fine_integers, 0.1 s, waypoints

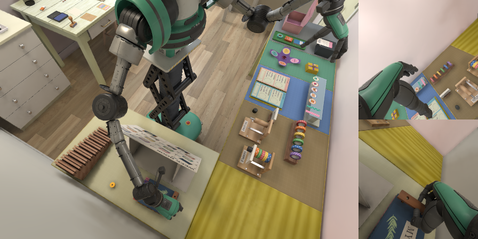R 422 -536 844, 1 1 -100, 98 21 1, 9, tips 18 29 107, 18 62 108, 6 45 62, -10 43 56, -22 42 51. L 540 203 1295, 0 0 -100, -100 0 0, 96, tips 15 12 123, 21 -106 124, 4 -106 125, -13 -107 122, -28 -104 102. Base. Camera 452 -592 1739, -27 42 -87, 78 62 5
42218,-53649,84405,19690,24467,234,946,1775,2887,10665,1805,6167,10783,630,4500,6244,-1044,4324,5569,-2209,4217,5090,54037,20284,129535,-22199,22218,31,9600,1505,1199,12309,2111,-10566,12423,395,-10620,12530,-1256,-10690,12154,-2815,-10439,10221,0,0,0

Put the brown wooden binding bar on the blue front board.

42227,-53639,84071,19701,24460,244,0,1716,3130,10463,1973,5329,10424,630,4502,6235,-1064,4355,5541,-2136,4121,5088,53996,20260,129542,-22216,22216,2,9600,1503,1198,12309,2112,-10566,12424,394,-10620,12530,-1257,-10690,12154,-2816,-10439,10221,5,-4,9
